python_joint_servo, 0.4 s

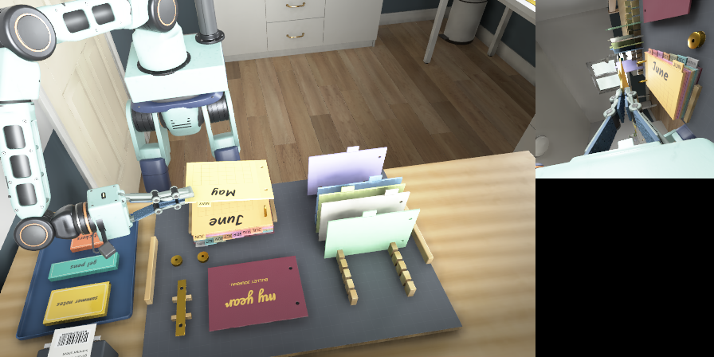R joints 34 71 13 79 44 95 117, 474 35 159, -22 97 -13, 8 -11 -99, 3. Torso joints 395. Base. Camera 1020 153 745, -69 8 -72, 16 99 -5
arm.servo_j([0.590, 1.243, 0.229, 1.385, 0.767, 1.657, 2.040])
arm.gripper.move(0.003)
torso.move(0.395)
base.move(0.000, 0.000, 0.000)

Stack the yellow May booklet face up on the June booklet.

arm.servo_j([0.573, 1.364, 0.203, 1.278, 0.772, 1.676, 2.094])
arm.gripper.move(0.000)
